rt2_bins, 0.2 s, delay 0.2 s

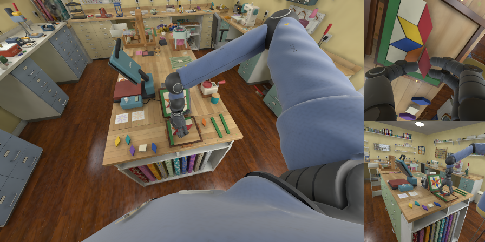R 554 -89 43, 0 0 -100, -93 -37 0, 22, tips 0 -24 159, 15 21 160, -15 20 160. Base. Head -12 52. Camera 130 -22 715, 59 -13 -80, -22 -98 0

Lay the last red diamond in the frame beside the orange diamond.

0 128 128 122 128 128 128 242 128 128 128 128 128 128 128 128 128 128 128 128 128 128
